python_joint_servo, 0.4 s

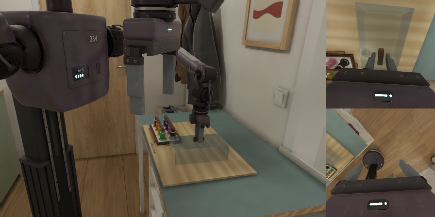R joints -31 146 51 100 -84 45 142, 466 -212 451, 0 0 -100, 0 -100 0, 110. L joints 81 69 -103 104 -70 -8 -23, 415 347 99, -1 0 -100, 54 -84 -1, 30. Torso joints 836. Base. Camera 623 -545 559, -37 87 -34, 92 40 1
right.servo_j([-0.542, 2.550, 0.888, 1.741, -1.459, 0.786, 2.470])
right.gripper.move(0.110)
left.servo_j([1.420, 1.206, -1.803, 1.817, -1.225, -0.144, -0.403])
left.gripper.move(0.030)
torso.move(0.836)
base.move(0.000, 0.000, 0.000)

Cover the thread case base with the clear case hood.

left.servo_j([1.419, 1.208, -1.803, 1.822, -1.222, -0.152, -0.401])
left.gripper.move(0.000)
